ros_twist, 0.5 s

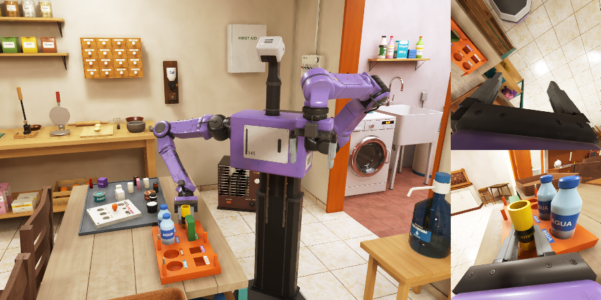R 436 -209 893, 83 51 -22, 53 -85 0, 34. L 520 273 1231, 0 0 -100, 0 100 0, 94. Base. Camera 1445 456 1534, -86 -42 -29, -44 90 0

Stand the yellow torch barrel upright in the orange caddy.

right_twist: {linear: {x: 0.000, y: 0.000, z: 0.000}, angular: {x: 0.00, y: 0.00, z: 0.00}}
right_gripper: {position: 0.069}
left_twist: {linear: {x: 0.000, y: 0.000, z: 0.000}, angular: {x: 0.00, y: 0.00, z: 0.00}}
left_gripper: {position: 0.094}
cmd_vel: {linear: {x: 0.000, y: 0.000}, angular: {z: 0.000}}
